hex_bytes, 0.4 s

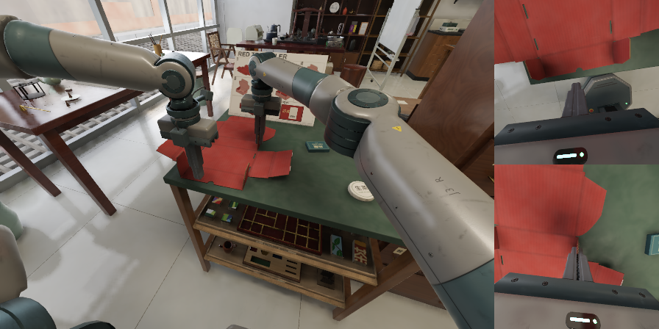R 47 399 607, 0 100 0, 97 0 -26, 2. L -136 363 382, 0 100 0, 95 0 -31, 0. Base. Head 13 41. Camera 432, 0 65 76, 100 0 0

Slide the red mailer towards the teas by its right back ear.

7E98DE7FE7F67FB819FF5800800800800800800FFF800800800800800
